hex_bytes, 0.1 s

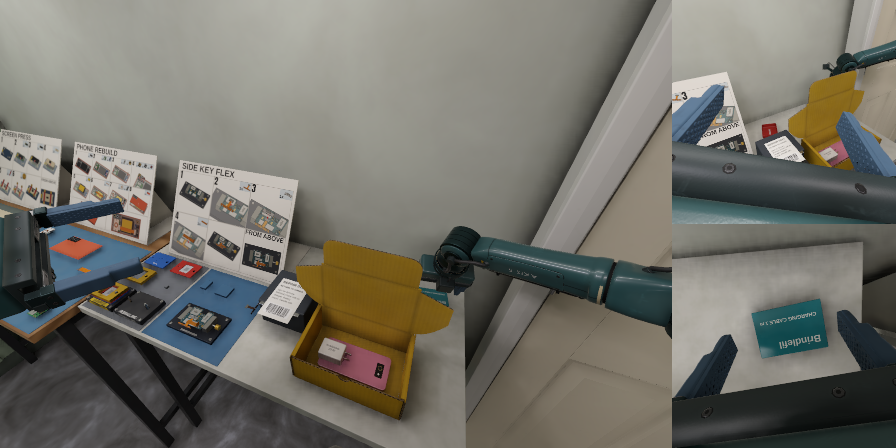R 252 515 480, 6 93 37, 98 2 -21, 98. L -281 206 281, 78 7 63, 59 25 -76, 110. Base. Camera 569, 0 56 83, 100 0 0

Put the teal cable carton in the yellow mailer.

7D181489F7FC80D80F1B7800800800800800800000800800800
